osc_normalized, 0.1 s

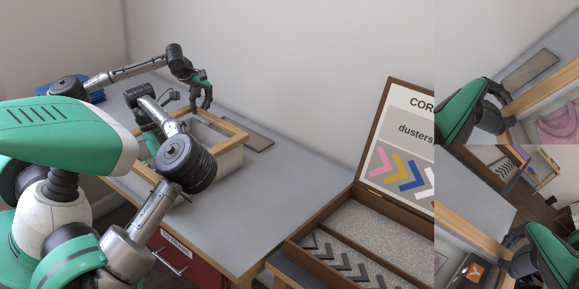R 416 92 128, -4 9 -100, 24 -97 -10, 22, tips 15 29 125, 24 66 125, 7 67 125, -10 43 56, -22 42 51. L 657 354 130, -9 0 -100, -96 -25 9, 22, tips 15 -27 125, 24 -64 125, 8 -64 125, -10 -43 56, -22 -42 51. Base. Camera 17 -792 873, 44 70 -56, 86 -52 2

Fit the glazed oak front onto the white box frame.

[0.005, 0.000, -0.013, 0.000, 0.000, 0.000, 0.84, 0.000, 0.000, 0.000, 0.006, 0.006, 0.004, 0.000, 0.000, 0.000, 0.000, 0.000, 0.000, 0.000, 0.000, 0.000, -0.001, 0.001, -0.005, 0.000, 0.000, 0.000, 0.84, 0.000, 0.000, 0.000, 0.000, 0.000, 0.000, 0.000, 0.000, 0.000, 0.000, 0.000, 0.000, 0.000, 0.000, 0.000, 0.000, 0.000, 0.000]
